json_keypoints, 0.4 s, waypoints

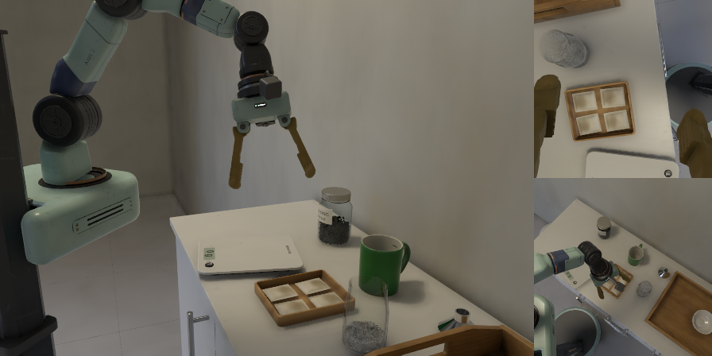R 117 -344 260, -24 -27 -93, -37 91 -17, 100. Camera -474 -594 439, 88 38 -27, 40 -92 1
{"arm": {"points": [145.4, -311.6, 371.6, 138.7, -399.0, 270.0, 94.7, -289.3, 249.4]}}

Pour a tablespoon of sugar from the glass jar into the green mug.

{"arm": {"points": [169.1, -316.4, 307.6, 165.6, -418.7, 220.9, 95.8, -324.5, 195.5]}}
